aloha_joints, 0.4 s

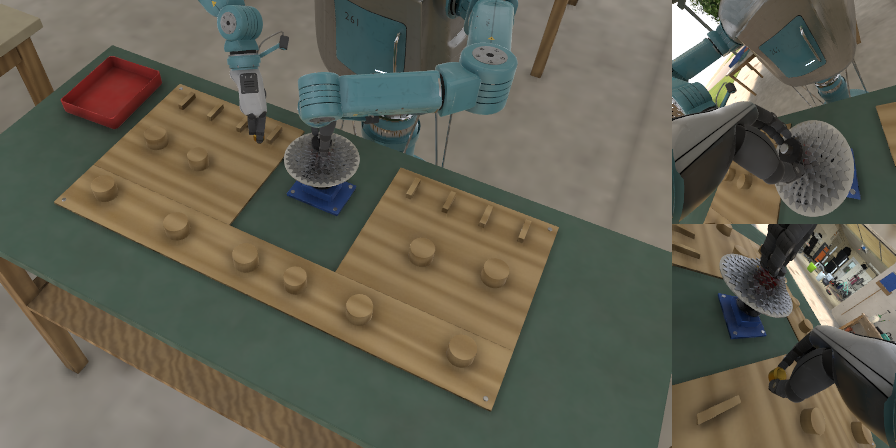R joints 118 29 -113 112 68 -42 50, 507 -25 72, 0 0 -100, 70 71 0, 8, tips 15 31 124, 15 63 125, 7 45 63. L joints 110 31 -93 74 134 -93 -89, 502 139 147, -1 -1 -100, 70 72 -1, 43, tips 16 -18 125, 24 -75 125, 6 -76 126. Torso joints 218. Base. Camera 1160 662 960, -50 -36 -79, -61 79 2
[1.911, 0.549, -1.619, 1.299, 2.332, -1.625, -1.555, 0.45, 0.016, -0.018, 0.125, 0.024, -0.075, 0.125, 0.006, -0.076, 0.126, 2.063, 0.505, -1.981, 1.951, 1.192, -0.739, 0.880, 0.09, 0.015, 0.031, 0.124, 0.015, 0.063, 0.125, 0.007, 0.045, 0.063, 0.218, 0.000, 0.000, 0.000]

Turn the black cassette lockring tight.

[2.024, 0.843, -1.743, 1.754, 2.145, -1.019, -0.708, 0.46, 0.016, -0.017, 0.125, 0.024, -0.075, 0.125, 0.006, -0.076, 0.126, 2.058, 0.504, -1.983, 1.948, 1.188, -0.737, 0.880, 0.00, 0.016, 0.048, 0.118, 0.018, 0.046, 0.119, 0.007, 0.045, 0.063, 0.220, 0.000, 0.000, 0.000]
